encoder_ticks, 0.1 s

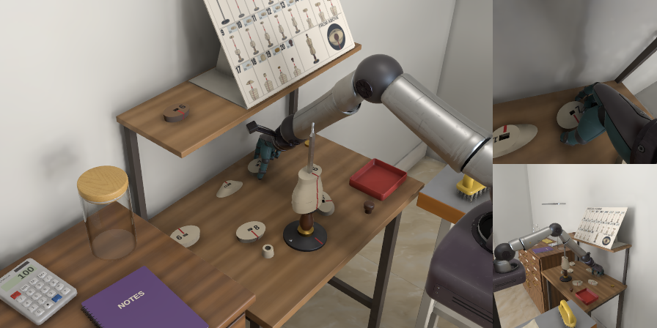R joints 4 73 -6 63 -46 6 88, 772 -88 16, 21 23 -95, 74 -67 0, 51, tips 15 1 125, 15 91 126, 6 44 74, -10 40 66, -21 39 59. Torso joints 664. Base. Camera -146 976 1070, 54 -59 -60, -74 -67 0
2091,2881,1978,2764,1530,2121,3054,51,15,1,125,15,91,126,6,44,74,-10,40,66,-21,39,59,664,0,0,2048

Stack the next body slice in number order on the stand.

2090,2880,1976,2766,1530,2120,3055,42,15,8,125,15,85,126,6,44,74,-10,40,66,-21,39,59,664,0,0,2048
